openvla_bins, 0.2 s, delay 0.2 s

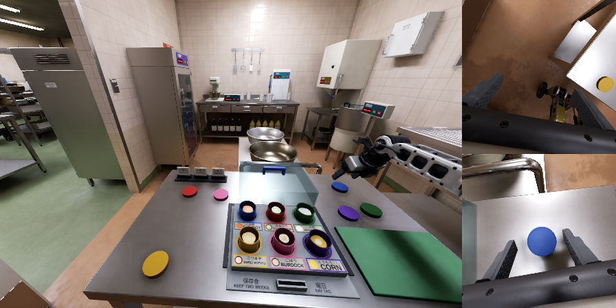R 466 90 630, -4 55 83, 100 -3 7, 74. L -445 122 226, -5 82 56, 95 -14 29, 110. Base. Camera 429, 0 -89 -45

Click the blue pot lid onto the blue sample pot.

128 143 136 128 128 128 171 128 128 128 128 128 128 255 128 128 128
